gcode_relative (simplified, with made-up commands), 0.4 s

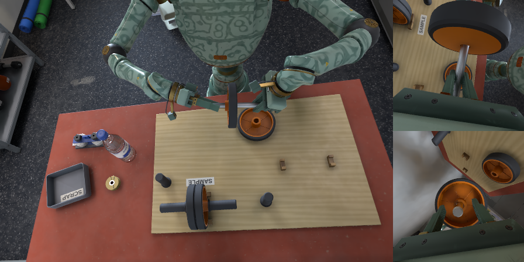R 490 47 231, 14 96 -26, -58 -13 -80, 62. L 471 177 218, 1 -45 -89, -99 -13 6, 17. Base. Camera 876 172 937, -37 -22 -90, -17 97 -17

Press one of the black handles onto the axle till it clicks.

T1 G91 G1 X27.5 Y-57.0 Z-9.4 A-11.0 B-5.6 C1.8 S62.4
T2 G91 G1 X-2.6 Y-5.1 Z-2.2 A0.0 B0.0 C0.0 S0.0
